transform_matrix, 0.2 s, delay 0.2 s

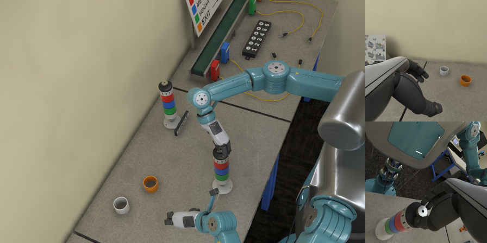R 452 12 273, 0 1 -100, -84 55 1, 28, tips 15 25 124, 21 68 125, 4 68 125. L 470 282 256, 33 -47 -82, -81 -58 0, 65, tips 15 -7 124, 21 -87 125, 4 -87 125. Base. Camera 85 775 1554, 34 -51 -79, -89 -44 -10
right matrix: -0.548 -0.836 0.001 0.452 -0.836 0.548 0.012 0.012 -0.011 0.005 -1.000 0.273; gripper: 0.028; thumb: 0.015 0.025 0.124; index: 0.021 0.068 0.125; middle: 0.004 0.068 0.125
left matrix: 0.477 -0.814 0.332 0.470 -0.665 -0.581 -0.469 0.282 0.575 0.004 -0.818 0.256; gripper: 0.065; thumb: 0.015 -0.007 0.124; index: 0.021 -0.087 0.125; middle: 0.004 -0.087 0.125
base: 0.000 0.000 0.000

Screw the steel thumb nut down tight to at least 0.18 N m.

right matrix: -0.170 -0.985 0.000 0.451 -0.985 0.170 -0.002 0.010 0.002 0.000 -1.000 0.274; gripper: 0.020; thumb: 0.015 0.031 0.124; index: 0.021 0.063 0.125; middle: 0.004 0.064 0.125
left matrix: 0.477 -0.814 0.332 0.470 -0.665 -0.581 -0.470 0.282 0.575 0.004 -0.818 0.256; thumb: 0.015 -0.006 0.124
